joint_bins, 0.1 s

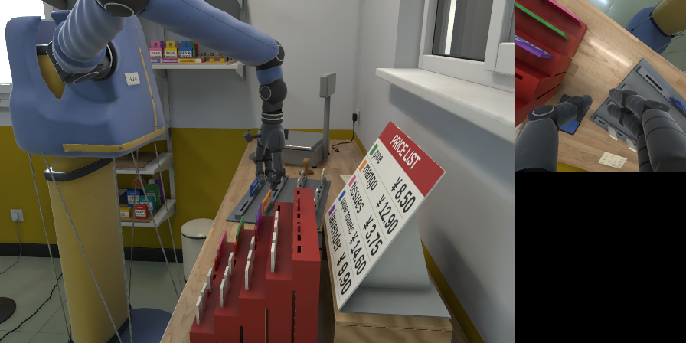R joints 115 44 -124 114 -66 13 31, 693 -256 181, -4 6 -100, -59 81 7, 26, tips 0 -25 176, 15 23 178, -15 23 178. Torso joints 832. Base. Camera 950 -1421 586, -23 92 -30, 97 24 -1

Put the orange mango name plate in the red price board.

128 125 128 129 129 128 117 45 128 128 128 128 128 128 128 128 128 127 128 128 128
